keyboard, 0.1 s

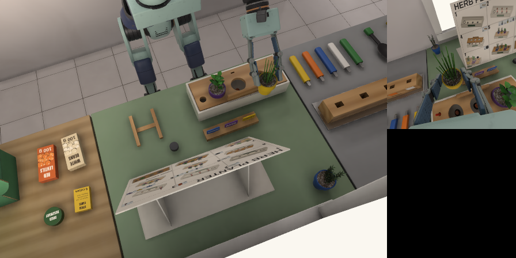R 182 712 490, 18 65 -74, -97 -1 -24, 56. Base. Camera 891, -5 91 41, 100 5 0

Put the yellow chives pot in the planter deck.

> a16 f1 w16 e2 x9
